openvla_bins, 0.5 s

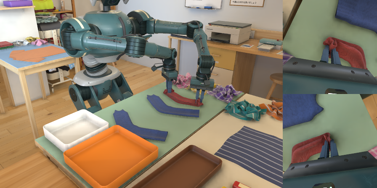R 154 -20 1335, 3 92 39, -30 -36 88, 6. L 293 35 1213, -5 90 43, -97 -15 21, 9. Base. Camera 565, -1 -91 -42

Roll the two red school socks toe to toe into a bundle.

128 121 124 132 127 130 0 129 127 127 127 124 138 14 128 128 128
